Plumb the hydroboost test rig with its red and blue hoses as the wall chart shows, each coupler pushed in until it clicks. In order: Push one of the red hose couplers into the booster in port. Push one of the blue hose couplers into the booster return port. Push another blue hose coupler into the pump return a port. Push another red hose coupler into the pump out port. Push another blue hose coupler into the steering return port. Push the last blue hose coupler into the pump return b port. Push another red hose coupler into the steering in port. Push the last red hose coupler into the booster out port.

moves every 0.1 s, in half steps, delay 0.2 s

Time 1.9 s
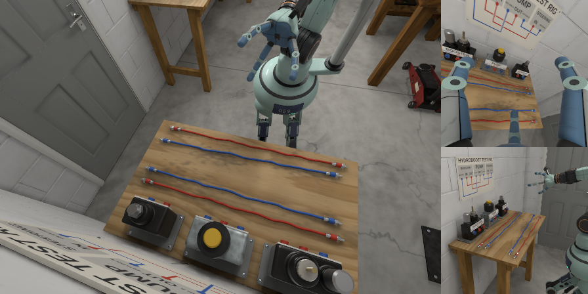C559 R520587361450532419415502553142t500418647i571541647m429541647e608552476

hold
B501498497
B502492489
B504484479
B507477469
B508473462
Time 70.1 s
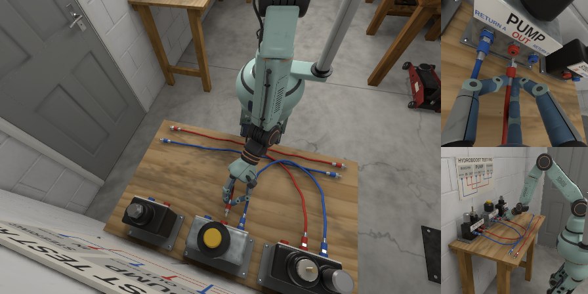C559 R493669301452561437416488552004t500480645i505502647m496503647e530550372

R498500489
R498502489503498500500
R497502490
R496500492
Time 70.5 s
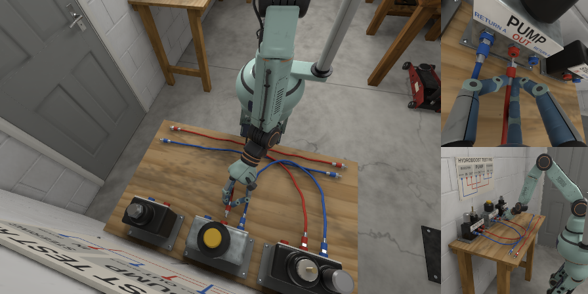C559 R493669300452562438416487552004t500480645i505502647m496503647e530550372

R497498490
R496498489
R497500488
R497500490
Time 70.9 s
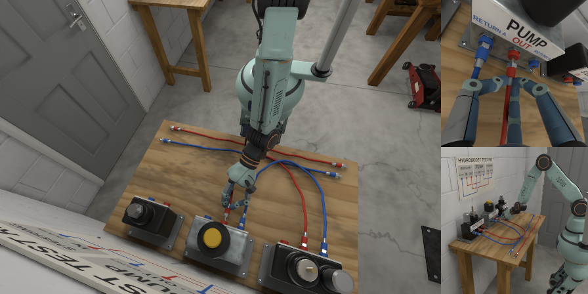C559 R492669298453563438415487551004t500480645i505502647m496503647e529551371

R498498493t500525486i464480465m535480465
R498500493t500528483i462479459m538478459
Rt500531480i459477453m540477454
R499500494t500532479i458477450m541476451
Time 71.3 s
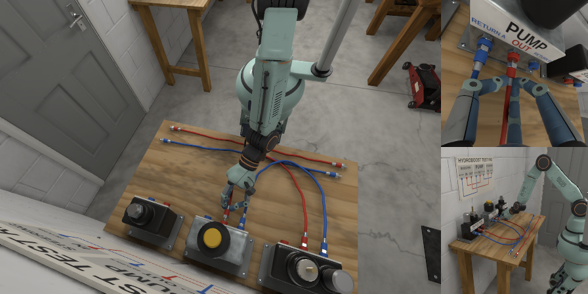C559 R492669297453563438415487551004t500480644i505502647m496503647e529551371

hold
R498500493
R497500488
R494500481
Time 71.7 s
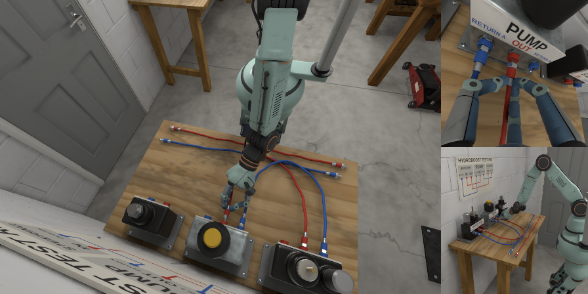C559 R492670296453563438415487551004t500481644i504502647m496503647e529551371

R492500477
R492500477
R489500472
R488500466
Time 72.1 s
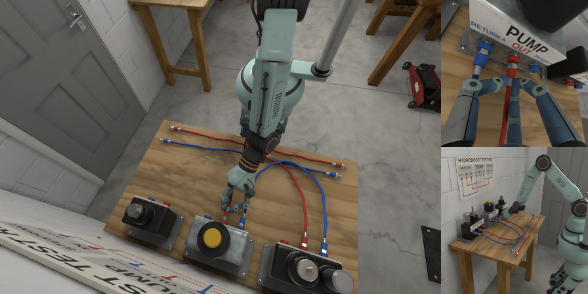C559 R492669295453563438415487551004t500481644i504503647m495503647e529552371

hold
Ri460475451
hold
hold
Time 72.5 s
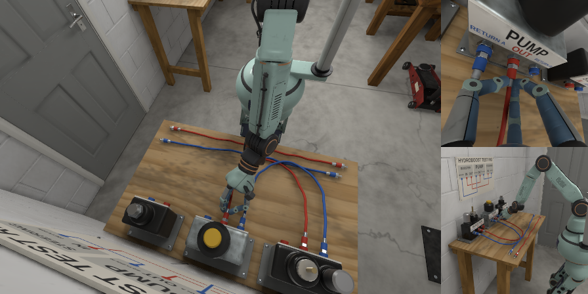C559 R491669294453564438415487551004t500482643i503503647m495503647e529552370

R492500484
R494500491
R498500499
R499500504
R501500506
Rt500529482i461477454m541477454
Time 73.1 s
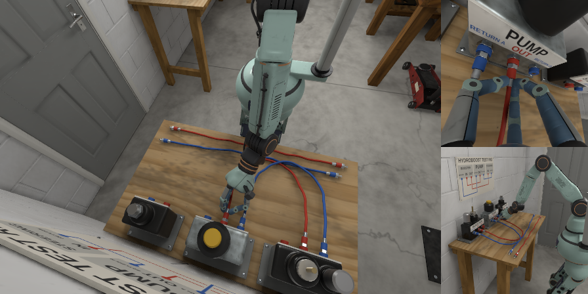C559 R491669294453563438415487551004t500481644i503503647m495503647e529552370

Ri460477453m541476453
R500500503t500531480i459476450m542476450
Rt500515491i470482471m531482471
Rt500482499i503501499m498501499
Rt500482498
Rt500482498i502503500
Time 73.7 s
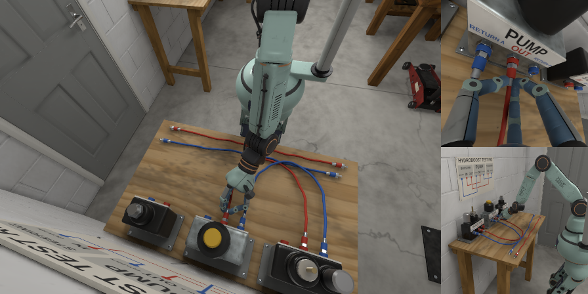C559 R491670294453563438415487551004t500481644i504502647m495503647e529552370

Rt500490501
Rt500500503
Rt500504504
Rt500505503
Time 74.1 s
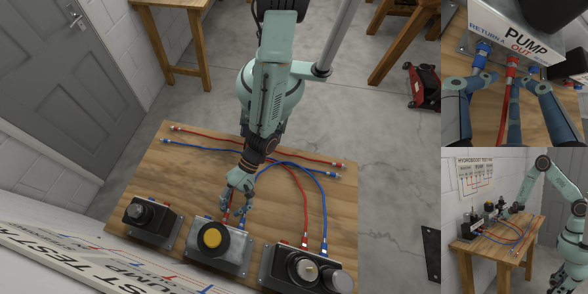C559 R491669294453563438415487551021t500461642i507504647m493504647e529552370

hold
hold
hold
hold
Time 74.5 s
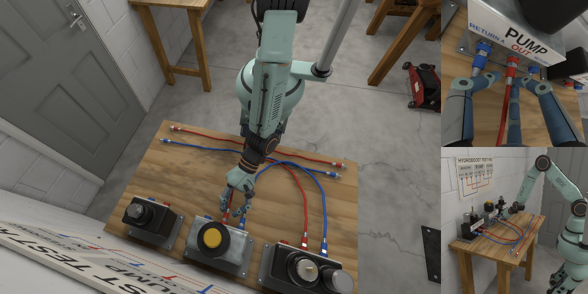C559 R491670294453563438415487551018t500466646i507504647m493504647e529552370

R498484513
R493468530500504500500
R482466549500512500500
R472474561500520500500
R468482563500528500500
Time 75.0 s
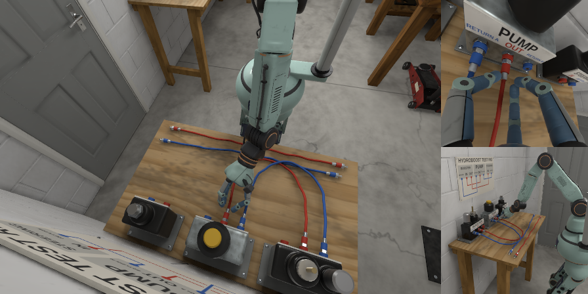C559 R490665299451563439416487553018t500466646i507504647m493504647e529549374

R468488561501536498500
R466494559501538498500
R464496558500538500500
R462498559502538501500
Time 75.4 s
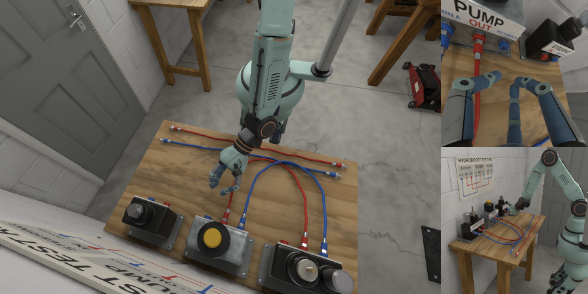C559 R483661313440563451430488571018t500466646i507504647m493504647e529544380

R463500557503538500500
R461500556500538500500
R461500556500538500500
R460502557500538500500
